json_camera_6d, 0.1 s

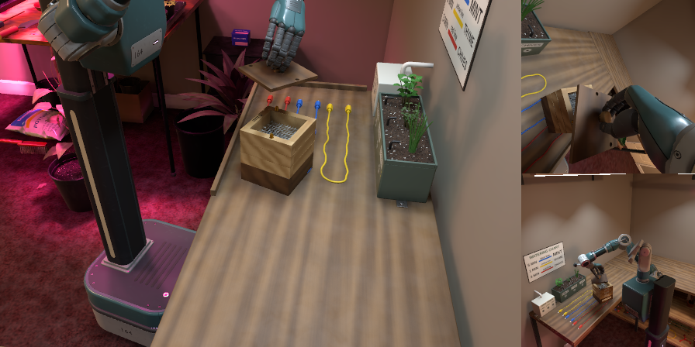R 42 -249 1000, -35 81 48, 11 54 -83, 19, tips 14 33 126, 22 68 128, 3 66 128, -12 76 122, -28 78 109. Base. Camera 668, 0 -80 -60
{"arm": {"position": [0.042, -0.249, 1.000], "rotation": [0.930, 0.239, 0.278, 0.109, 0.542, -0.833], "gripper": 0.019, "thumb": [0.014, 0.033, 0.126], "index": [0.022, 0.068, 0.128], "middle": [0.003, 0.066, 0.128], "ring": [-0.012, 0.076, 0.122], "little": [-0.028, 0.078, 0.109]}, "base": [0.000, 0.000, 0.000]}

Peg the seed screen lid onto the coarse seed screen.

{"arm": {"position": [0.042, -0.242, 0.993], "rotation": [0.930, 0.333, 0.155, -0.056, 0.546, -0.836], "gripper": 0.004, "thumb": [0.014, 0.050, 0.121], "index": [0.021, 0.059, 0.126], "middle": [0.004, 0.055, 0.124], "ring": [-0.012, 0.075, 0.122], "little": [-0.028, 0.078, 0.109]}, "base": [0.000, 0.000, 0.000]}
